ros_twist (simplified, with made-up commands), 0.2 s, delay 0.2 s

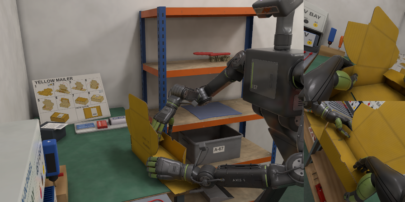R 471 -182 64, 12 -7 -99, 81 58 5, 76, tips 15 2 124, 21 91 125, 4 95 125, -12 92 121, -28 91 109. L 573 8 41, 31 -88 -35, -88 -13 -45, 0, tips 18 -51 119, 20 -65 125, 5 -58 124, -12 -55 121, -27 -60 109. Base. Camera 820 932 556, -25 -93 -27, -96 26 -3

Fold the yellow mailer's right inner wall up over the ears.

right_twist: {linear: {x: 0.009, y: -0.036, z: 0.001}, angular: {x: 0.00, y: 0.07, z: 0.68}}
right_gripper: {position: 0.078}
right_thumb: {thumb_x: 0.000, thumb_y: 0.000, thumb_z: 0.000}
right_index: {index_x: 0.000, index_y: 0.000, index_z: 0.000}
right_middle: {middle_x: 0.000, middle_y: 0.000, middle_z: 0.000}
right_ring: {ring_x: 0.000, ring_y: 0.000, ring_z: 0.000}
right_little: {little_x: 0.000, little_y: 0.000, little_z: 0.000}
left_twist: {linear: {x: 0.001, y: -0.002, z: 0.000}, angular: {x: 0.00, y: 0.00, z: 0.00}}
left_gripper: {position: 0.000}
left_thumb: {thumb_x: 0.000, thumb_y: 0.000, thumb_z: 0.000}
left_index: {index_x: 0.000, index_y: 0.000, index_z: 0.000}
left_middle: {middle_x: 0.000, middle_y: 0.000, middle_z: 0.000}
left_ring: {ring_x: 0.000, ring_y: 0.000, ring_z: 0.000}
left_little: {little_x: 0.000, little_y: 0.000, little_z: 0.000}
cmd_vel: {linear: {x: 0.000, y: 0.000}, angular: {z: 0.00}}
